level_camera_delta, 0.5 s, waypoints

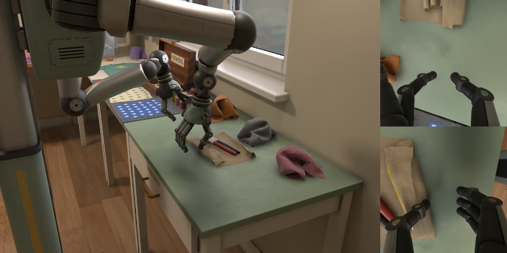R 2 527 1078, -19 98 -7, -90 -20 -38, 49, tips 0 -35 145, 23 33 146, 0 32 147, -23 33 147. L -54 504 1310, 30 95 -5, -86 25 -44, 25, tips 0 22 145, 23 -103 129, 0 -21 147, -23 -103 129. Base. Camera 1327, 0 39 92, 100 1 0

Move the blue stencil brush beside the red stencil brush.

R520490515500500500501t500500500i500500500m500500500r500500500 L500500500500500501501t500500500i500501500m500500500r500500500 B500500500
